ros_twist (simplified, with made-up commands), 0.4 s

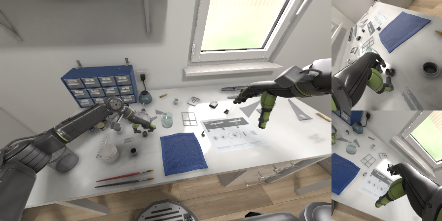R 328 -327 249, 0 0 -100, 100 0 0, 96, tips 15 -12 123, 21 106 124, 4 106 125, -13 107 122, -28 104 102. L 471 43 17, 1 1 -100, 3 100 1, 20, tips 17 -23 107, 17 -71 108, 7 -43 74, -9 -41 66, -21 -39 60. Base. Camera 104 -14 501, 73 -11 -68, -15 -99 0

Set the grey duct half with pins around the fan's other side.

right_twist: {linear: {x: 0.000, y: 0.000, z: 0.000}, angular: {x: 0.00, y: 0.00, z: 0.00}}
right_gripper: {position: 0.096}
right_thumb: {thumb_x: 0.000, thumb_y: 0.000, thumb_z: 0.000}
right_index: {index_x: 0.000, index_y: 0.000, index_z: 0.000}
right_middle: {middle_x: 0.000, middle_y: 0.000, middle_z: 0.000}
right_ring: {ring_x: 0.000, ring_y: 0.000, ring_z: 0.000}
right_little: {little_x: 0.000, little_y: 0.000, little_z: 0.000}
left_twist: {linear: {x: 0.002, y: 0.000, z: 0.135}, angular: {x: 0.00, y: 0.00, z: 0.02}}
left_gripper: {position: 0.020}
left_thumb: {thumb_x: 0.000, thumb_y: 0.000, thumb_z: 0.000}
left_index: {index_x: 0.000, index_y: 0.000, index_z: 0.000}
left_middle: {middle_x: 0.000, middle_y: 0.000, middle_z: 0.000}
left_ring: {ring_x: 0.000, ring_y: 0.000, ring_z: 0.000}
left_little: {little_x: 0.000, little_y: 0.000, little_z: 0.000}
cmd_vel: {linear: {x: 0.000, y: 0.000}, angular: {z: 0.000}}
